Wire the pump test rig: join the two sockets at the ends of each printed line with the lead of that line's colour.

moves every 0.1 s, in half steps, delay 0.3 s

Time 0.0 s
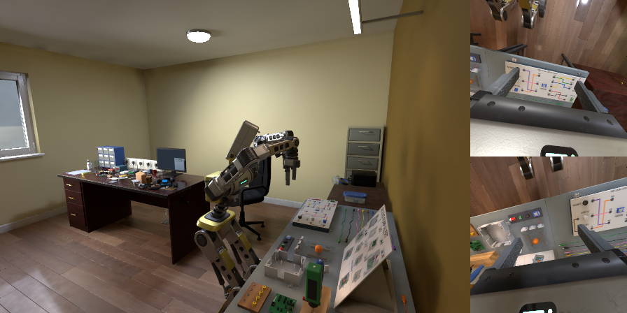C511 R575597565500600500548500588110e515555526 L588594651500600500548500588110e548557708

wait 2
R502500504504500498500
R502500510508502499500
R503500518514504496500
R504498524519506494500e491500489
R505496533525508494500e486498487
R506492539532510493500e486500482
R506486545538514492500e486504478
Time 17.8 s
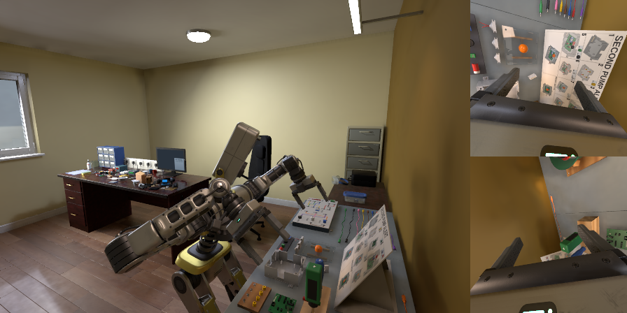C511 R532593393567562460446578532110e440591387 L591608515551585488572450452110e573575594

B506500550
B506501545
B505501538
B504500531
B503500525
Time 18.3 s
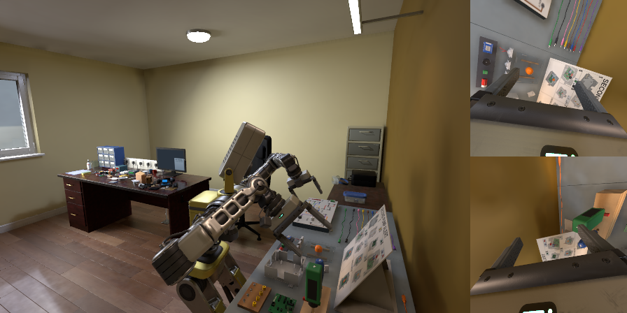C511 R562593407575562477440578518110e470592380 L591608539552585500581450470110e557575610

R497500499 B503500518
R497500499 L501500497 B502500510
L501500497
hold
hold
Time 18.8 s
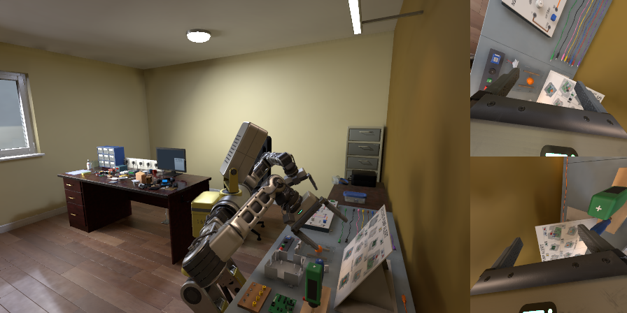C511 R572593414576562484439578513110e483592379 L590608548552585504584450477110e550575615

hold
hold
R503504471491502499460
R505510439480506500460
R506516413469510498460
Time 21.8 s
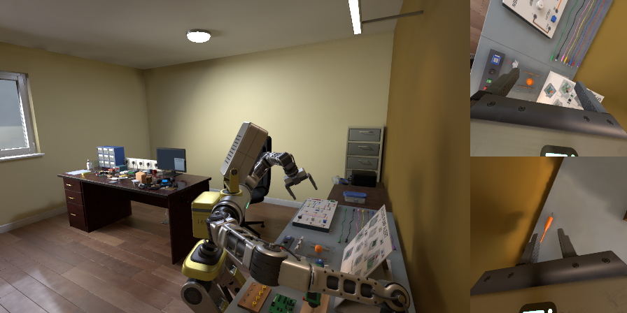C511 R593660345505585447400500491036e520599387 L590608547552585505584450477110e550575615

R500534474477500497500
R501530478480500498500
R501522482484500498500
R502516488488500498500
R501508493493500499500
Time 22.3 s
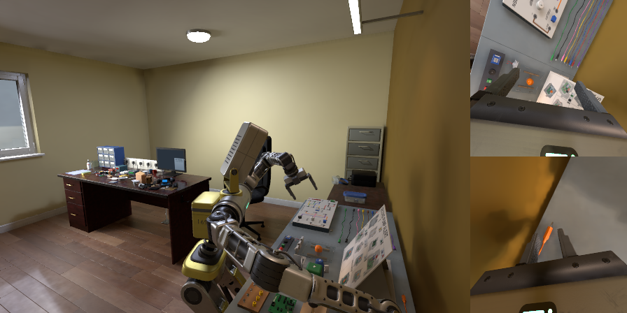C511 R592668338506572431400500491036e522604387 L590608547552585505584450477110e550575615

hold
R500500500
hold
R501500502500500500464
hold
R500500500
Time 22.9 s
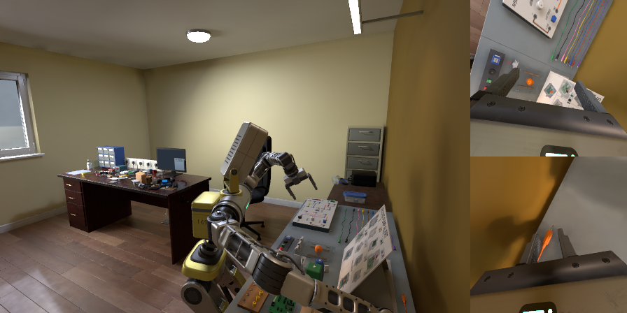C511 R593671337507568427400500491036e523606388 L590608547552585505584450477110e550575615

hold
hold
hold
hold
R497492499
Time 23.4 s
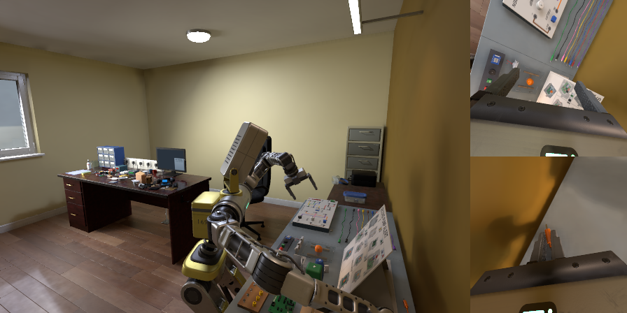C511 R593670337507568427400500491010e523606388 L590608548552585505584450477110e550575615

R495482498
R494468496
R492456497
R490446496496502502500e484472494
R487436490492504501500e485466495
R483424486487506501500e482468494
R481416482485506500500
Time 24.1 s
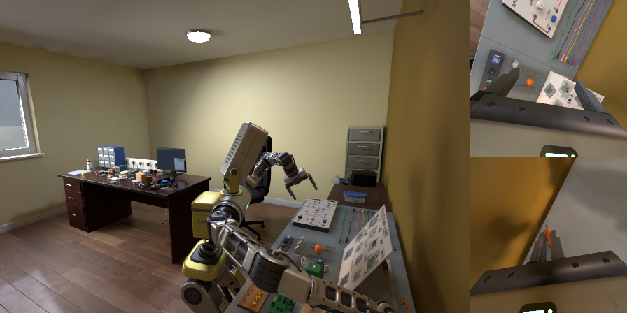C511 R591661336507567426400500491010e519601386 L590608547552585505584450477110e550575615

R480408474483508501500
R478404468480508500500
R479402466478508500500
R477402462477508501500
R477402462477508501500
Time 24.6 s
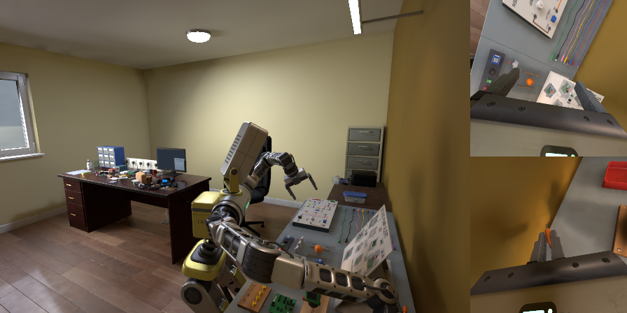C511 R586640331502558418400499497010e514593384 L590608547552585505584450477110e550574615

R477404462476508499500e490474502
R480410463478506499500e492478501
R482416468482504499500e493492499
R483428470487504499500
R485440474489504500500
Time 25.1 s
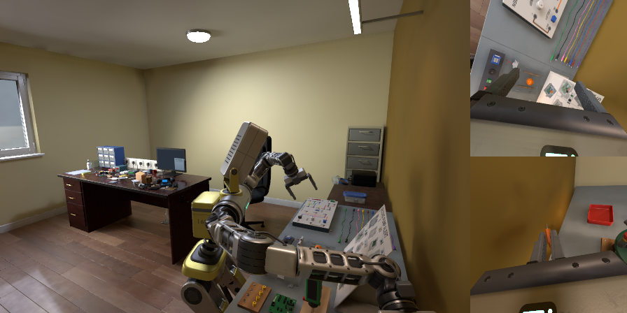C511 R580614321496539408400499504010e511587384 L590608547552585505584450477110e550574615

R490448481489502500500
R492458486492502501500
R493470488496502500500
R496480491497500499500
R498490496
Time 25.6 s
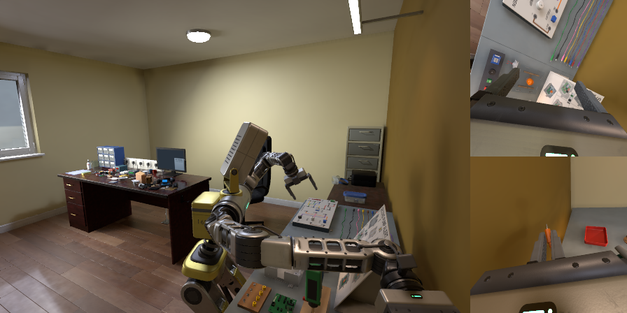C511 R576597314493529404400500507010e510585385 L590608547552585505584450477110e550575615

hold
R500500500
hold
R500498500 L500500500500500500481
R503490507
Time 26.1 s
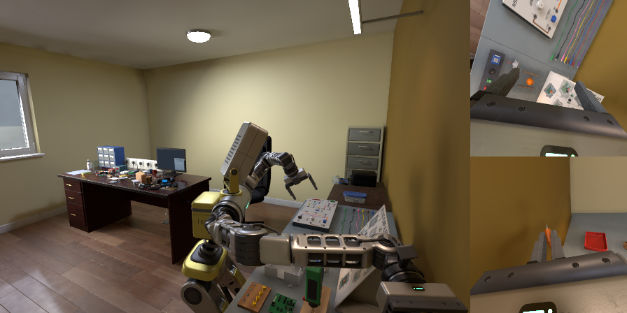C511 R575593312493527404400500508010e510585385 L590608547552585505584450477110e550575615

R504478516
R509462527498500501500
R513448536
R515434546497500499500
R517424551496500500500
R519420555494496501500e513460521
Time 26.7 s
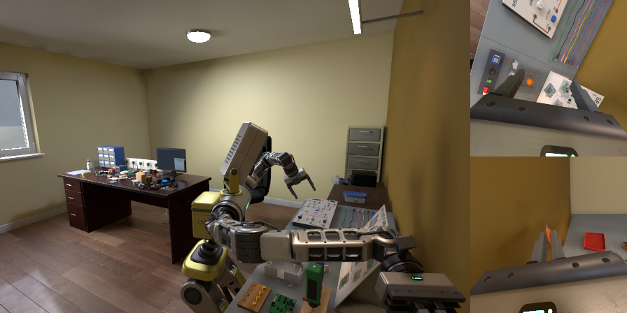C511 R576587317493526404400500508010e511582386 L590608547552585505584450477091e550575615

R518420558494492501500
R518424558494488501500
R518430558494486501500
R518442553491482499500
R514450548489480500500
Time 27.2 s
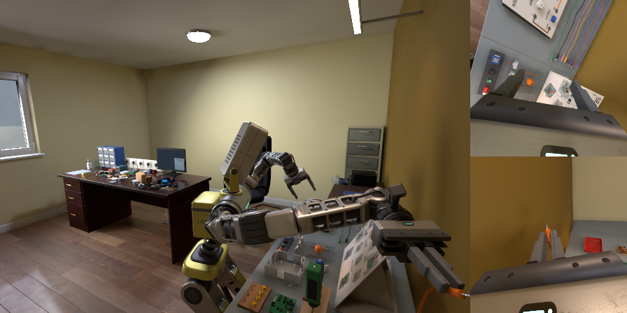C511 R581566331497522402400500503010e514573391 L590608547552585505584450477091e550574615

R512456543489476500500
R512460543490474498500
R512460543490472498500
R512456543490470498500 L499498498
R512450543490468496500e470492495 L495494493496498502500
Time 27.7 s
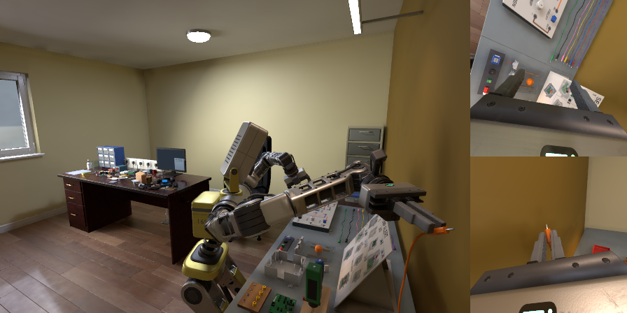C511 R586550346518512402402500482010e509569391 L590608547552585505584450477091e550574615

R511442547490468496500 L491488484494498502500
R514428553491466495500 L489484479491496504500
R515414557491466495500 L487480475488494503500
R516398563491464495500 L484478472484494504500
R516388567494464496500 L482476468483494507500
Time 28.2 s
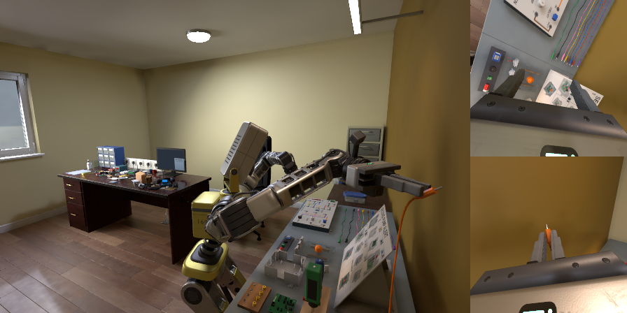C511 R589537358543503410410500456010e502567390 L589606545551586503584451480091e551573613

R516382574494466496500e508452538 L481474467480492509500
R516382578493466494500e511448545 L481474467478492509500
R513384581495466493500e517452549 L481474467478490509500
R512390584496466495500e522452556 L481472465479490511500
R509400587497468497500 L482472464477490512500
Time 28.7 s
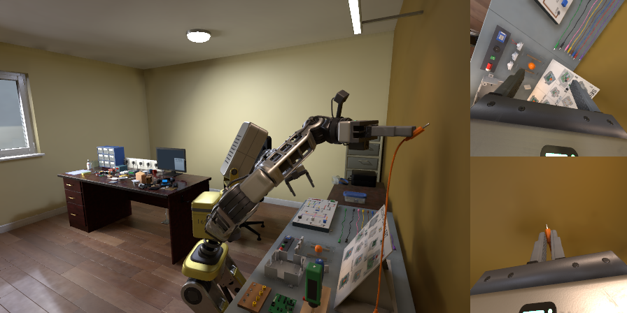C511 R593508376570496429429500430010e503556398 L585600537546588492588454493091e552569610

R504412592498470496500 L481474467477490512500
R501428595498472496500 L481474467477490512500
R498442597499474498500 L481474467478490514500
R497460599500476500500 L481474467478490514500e498488494
R494474603500480500500 L483474466478490514500e497488493
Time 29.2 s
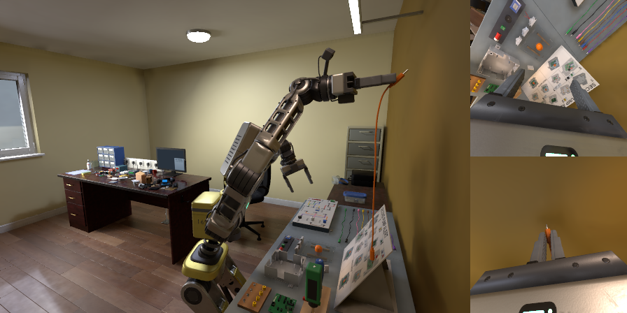C511 R595481400588492453453500412010e509545415 L579592528538590477593464511091e552566608

R491490602500482500500 L481474465478490514500
R489504602501484502500 L480476463478490516500
R488520605501488502500e489490509 L478476459480490515500
R487534608502492504500e485492506 L478480457480490515500
R487550603 L476490460483492512500
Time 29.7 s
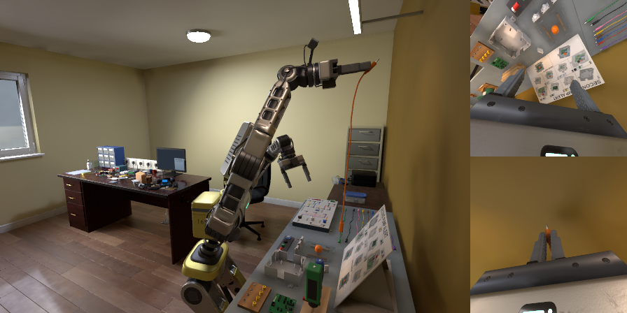C511 R593473427596491472472500404010e510540424 L574585518529588462594480526091e552564605

R487560601500498504500e507500506 L480500463485494511500
R488564594501500506500e513502510 L484512468489496509500
R489564587 L487520475492496508500
R489560576e518502512 L490522481495498504500
R490554563501500502500e523504512 L493520483
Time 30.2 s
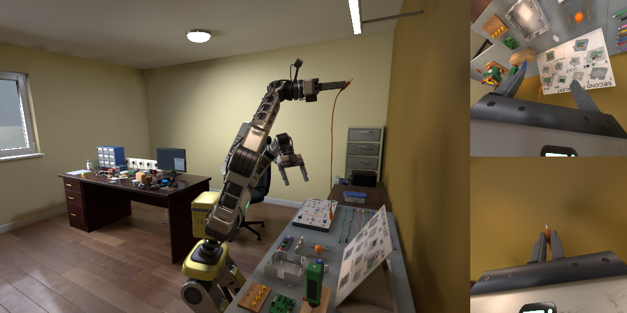C511 R590485456597494477477500403010e509539426 L568582507522584450593497535091e554562602

R495540544502500504500 L499518487
R497526529 L501516491
R497514514
L501502497
hold
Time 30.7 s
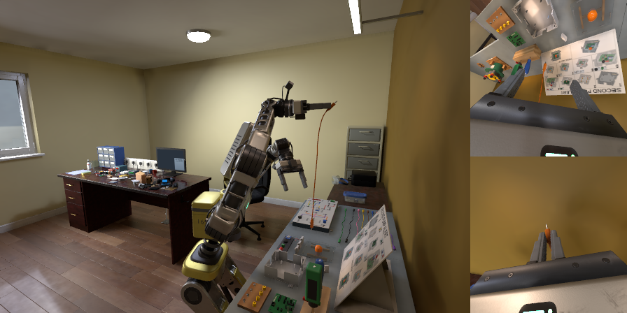C511 R587499473597497476476500403010e513539429 L567588503520583448593500537091e555562600

hold
hold
hold
hold
hold
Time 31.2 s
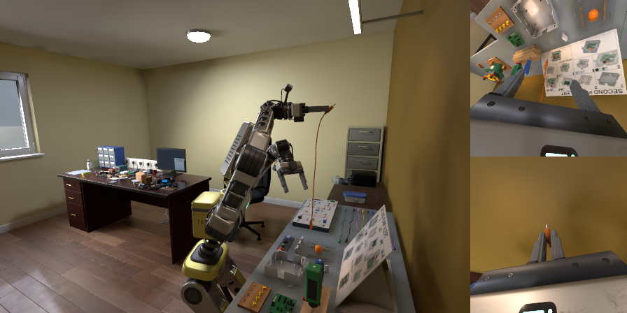C511 R587500474597497477476500403010e513539429 L567588502520583448593500537091e555562600

hold
hold
hold
hold
hold
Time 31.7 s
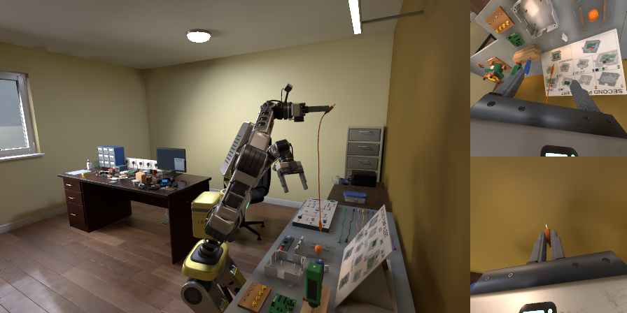C511 R587500474597497476476500403010e513539429 L567588502520583448593500537091e555562600

hold
hold
hold
hold
hold
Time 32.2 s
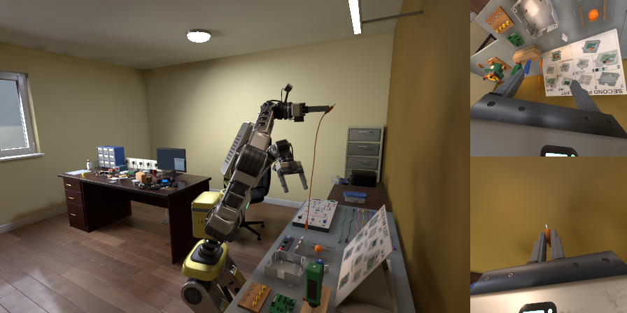C511 R587500474597497476476500403010e513539429 L567588502520583448593500537091e555562600

hold
hold
hold
hold
hold
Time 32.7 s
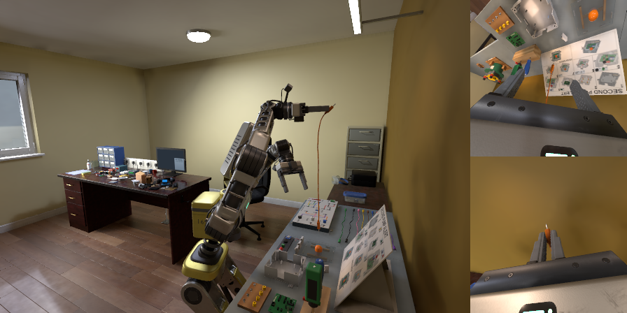C511 R587500474597497476476500403010e513539429 L567588502520583448593500537091e555562600

hold
hold
hold
hold
hold
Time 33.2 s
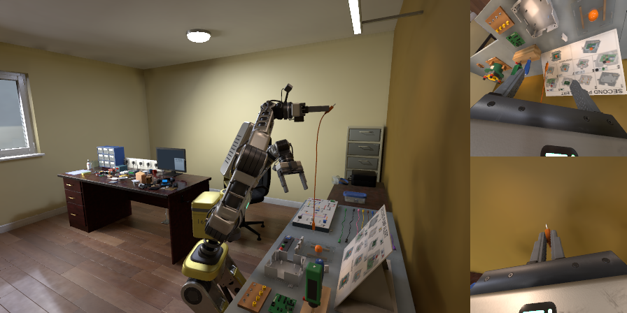C511 R587500474597497476476500403010e513539429 L567588502520583448593500537091e555562600

hold
hold
hold
hold
hold
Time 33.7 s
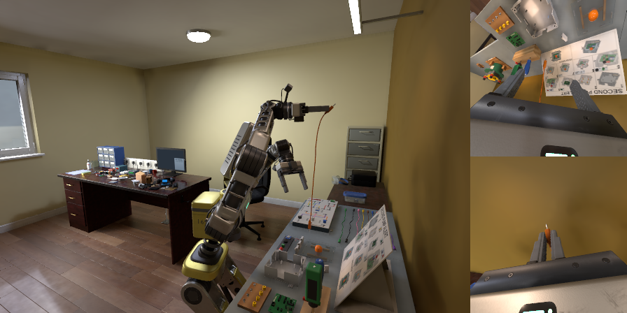C511 R587500474597497476476500403010e513539429 L567588502520583448593500537091e555562600

hold
hold
hold
hold
hold
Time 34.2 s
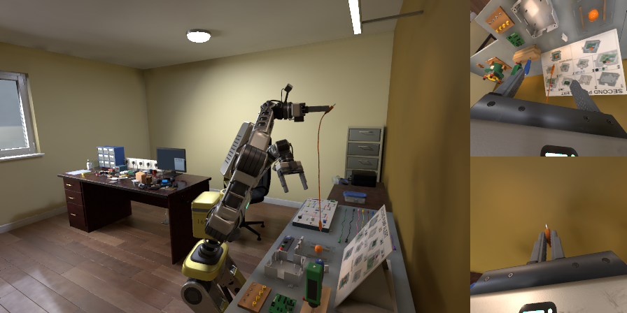C511 R587500474597497476476500403010e513539429 L567588502520583448593500537091e555562600

hold
hold
hold
hold
hold
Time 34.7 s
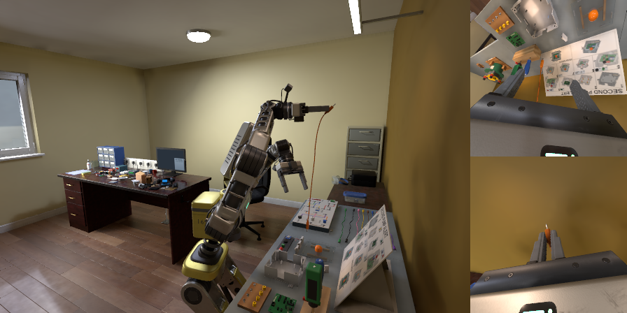C511 R587500474597497476476500403010e513539429 L567588502520583448593500537091e555562600

hold
hold
hold
L503514492
L507530482
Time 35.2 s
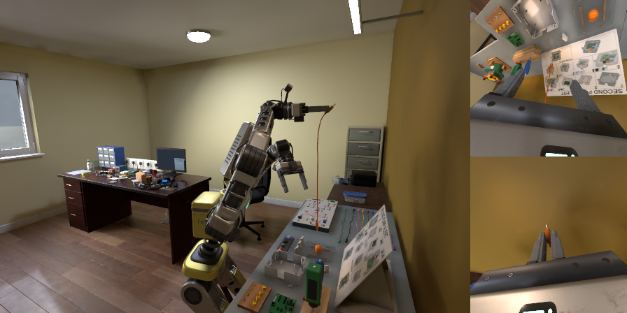C511 R587500474597497476476500403010e513539429 L567588502520583448593500537091e555562600

L510540472e512496482
L510546467
R500500500 L513552464
L516558461
L518560455
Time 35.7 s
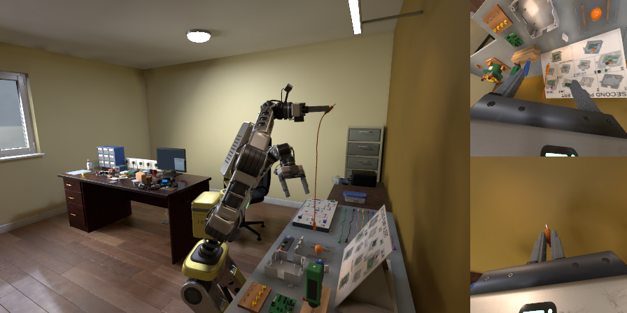C511 R587500474597497476476500403010e513539429 L569596497520583448593500537091e558562596

L518560451
L519550448e523498447
L519538446
L519526448
L517518454
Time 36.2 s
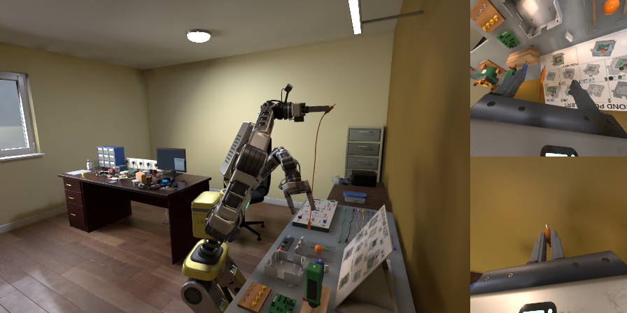C511 R587500474597497476476500403010e513539429 L574612484520583448593500537091e566563585

L517510462
L513508469
L510506476
L506504482
L505502491
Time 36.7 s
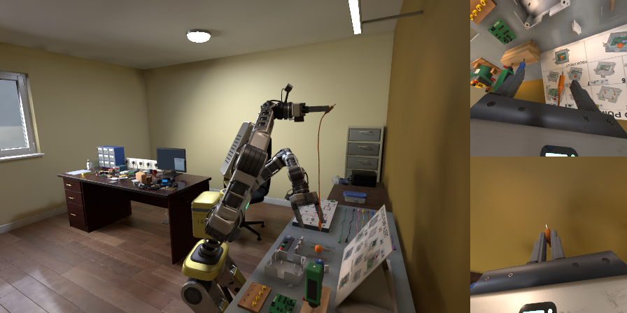C511 R587500474597497476476500403010e513539429 L578616473520583448593500537091e570564573

L501500497
hold
hold
hold
hold
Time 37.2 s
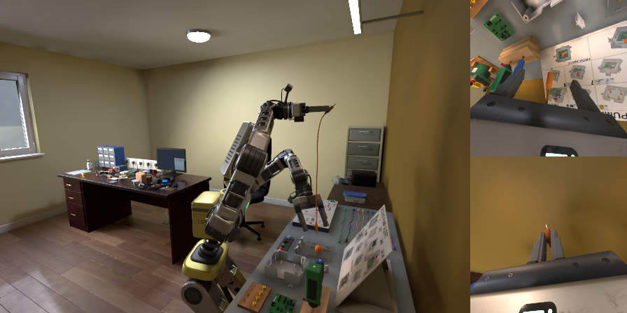C511 R587500474597497477477500403010e513539429 L579617470520583448593500537091e571564570

hold
hold
hold
hold
hold
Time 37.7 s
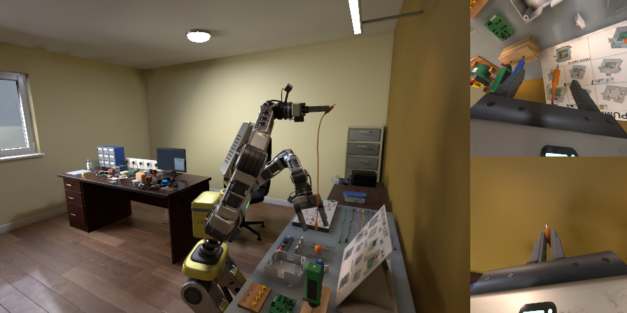C511 R587500474597497476476500403010e513539429 L579617470520583448593500537091e571564570

hold
hold
hold
hold
hold
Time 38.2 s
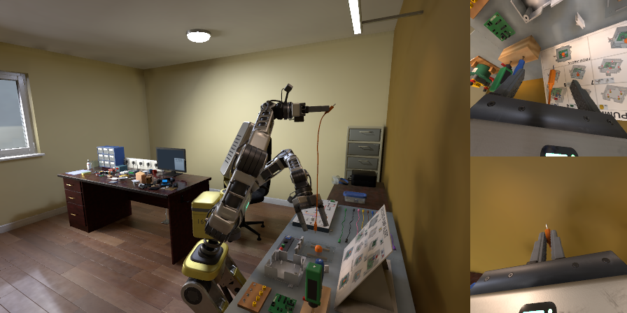C511 R587500474597497476476500403010e513539429 L579617470520583448593500537091e571564570

hold
hold
hold
hold
hold
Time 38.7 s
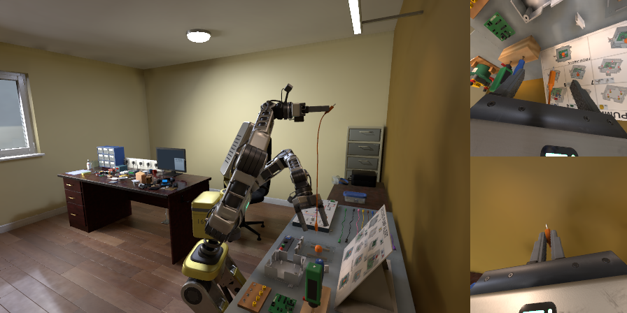C511 R587500474597497476476500403010e513539429 L579617470520583448593500537091e571564570

hold
hold
hold
hold
hold
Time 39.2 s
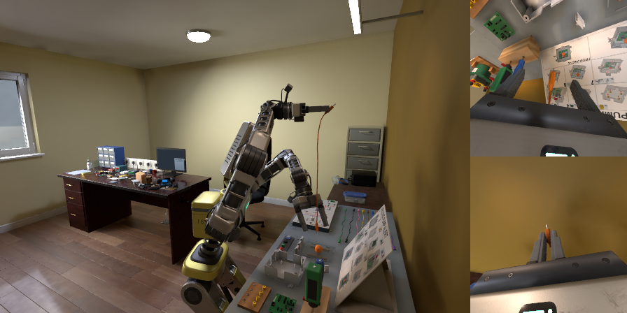C511 R587500474597497476476500403010e513539429 L579617470520583448593500537091e571564570

hold
hold
hold
hold
hold
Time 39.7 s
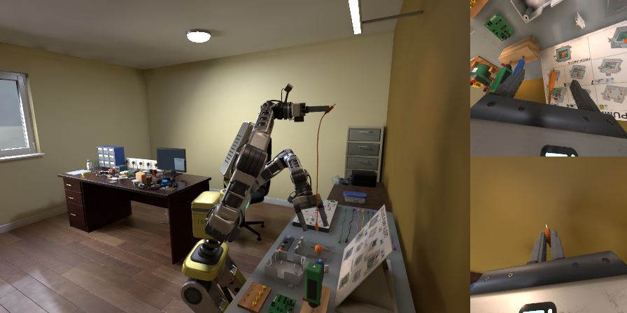C511 R587500474597497476476500403010e513539429 L579617470520583448593500537091e571564570

L504498500500500500460
L508498503500500500460
L508498503500500500460
L505500502500500500460
L503500501500500500463
